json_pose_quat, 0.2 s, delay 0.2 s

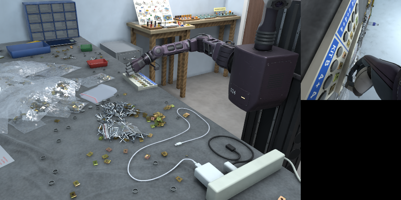R 440 -519 34, 69 -49 -53, 58 81 1, 0, tips 15 33 91, 16 45 92, 6 37 57, -8 35 51, -18 34 46. Base. Camera 726 705 512, -29 -84 -45, -95 32 1
{"arm": {"position": [0.440, -0.519, 0.034], "rotation": [0.461, 0.270, 0.833, -0.145], "gripper": 0.000, "thumb": [0.015, 0.033, 0.091], "index": [0.016, 0.045, 0.092], "middle": [0.006, 0.037, 0.057], "ring": [-0.008, 0.035, 0.051], "little": [-0.018, 0.034, 0.046]}, "base": [0.000, 0.000, 0.000]}

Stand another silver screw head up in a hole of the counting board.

{"arm": {"gripper": 0.002, "thumb": [0.015, 0.029, 0.091], "index": [0.015, 0.051, 0.092], "middle": [0.006, 0.037, 0.059], "ring": [-0.008, 0.035, 0.053], "little": [-0.018, 0.034, 0.047]}}
